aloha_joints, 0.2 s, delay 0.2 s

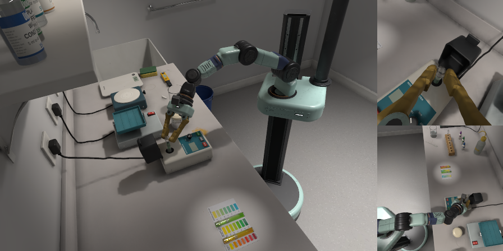R joints 46 50 60 56 36 108, 508 -304 117, 79 -12 -59, -17 -98 -3, 16. Torso joints 716. Camera 1040 80 704, -67 -38 -64, -41 91 -11
[0.798, 0.874, 1.055, 0.971, 0.625, 1.883, 0.16, 0.716]

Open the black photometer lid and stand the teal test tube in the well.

[0.798, 0.889, 1.082, 1.020, 0.602, 1.824, 0.09, 0.716]
